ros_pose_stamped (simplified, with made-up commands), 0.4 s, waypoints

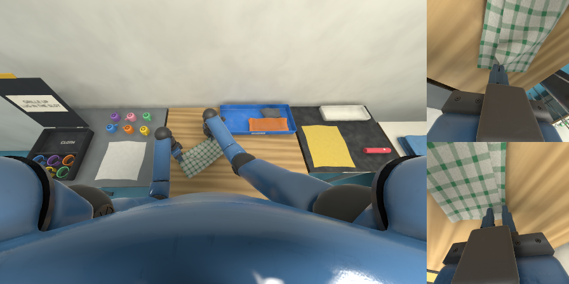R 545 13 811, -2 -2 -100, 73 68 -3, 21. L 387 197 828, -20 -18 -96, -73 -63 27, 2. Base. Head 0 63. Camera 93 0 1627, 45 0 -89, 0 -100 0
right_pose: {position: {x: 0.5448, y: 0.0126, z: 0.8108}, orientation: {x: -0.397, y: -0.918, z: 0.014, w: 0.006}}
right_gripper: {position: 0.0207}
left_pose: {position: {x: 0.3872, y: 0.1970, z: 0.8281}, orientation: {x: 0.901, y: -0.413, z: -0.054, w: 0.125}}
left_gripper: {position: 0.0018}
base: {forward: 0.0000, left: 0.0000, turn_left: 0.000}
head: {pan: -0.001, tilt: 1.099}

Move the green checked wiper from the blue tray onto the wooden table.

right_pose: {position: {x: 0.5409, y: 0.0105, z: 0.7929}, orientation: {x: -0.377, y: -0.926, z: 0.014, w: 0.006}}
right_gripper: {position: 0.0000}
left_pose: {position: {x: 0.3872, y: 0.1970, z: 0.8281}, orientation: {x: 0.901, y: -0.412, z: -0.055, w: 0.125}}
left_gripper: {position: 0.0000}
head: {pan: -0.004, tilt: 1.097}
